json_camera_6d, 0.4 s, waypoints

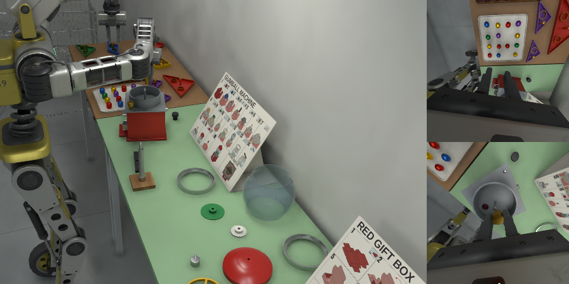R -262 -252 1798, -6 84 53, 99 11 -6, 23. L -424 -434 1952, -5 84 54, 99 -3 13, 26. Base. Camera 1024, 5 -84 -54
{"right": {"position": [-0.262, -0.252, 1.798], "rotation": [0.106, -0.526, 0.844, 0.992, 0.108, -0.057], "gripper": 0.023}, "left": {"position": [-0.424, -0.434, 1.952], "rotation": [-0.128, -0.543, 0.830, 0.990, -0.026, 0.135], "gripper": 0.026}, "base": [0.000, 0.000, 0.000]}

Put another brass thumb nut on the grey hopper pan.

{"right": {"position": [-0.273, -0.265, 1.846], "rotation": [-0.090, -0.544, 0.834, 0.994, -0.004, 0.105], "gripper": 0.000}, "left": {"position": [-0.423, -0.434, 1.951], "rotation": [-0.128, -0.543, 0.830, 0.991, -0.027, 0.135], "gripper": 0.026}, "base": [0.000, 0.000, 0.000]}
